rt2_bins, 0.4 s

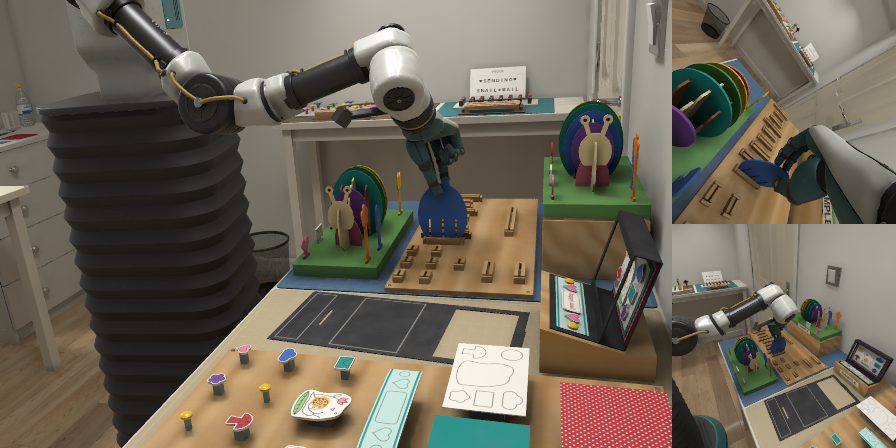R 591 -257 105, 26 4 -97, 13 99 7, 12, tips 15 33 125, 24 60 125, 6 61 125, -10 40 66, -21 39 60. Base. Camera 605 -1265 383, -18 93 -31, 98 16 -9

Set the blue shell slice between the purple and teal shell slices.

0 128 128 128 128 128 128 247 128 132 128 128 124 128 128 124 128 128 128 128 128 128 128 128 128 128
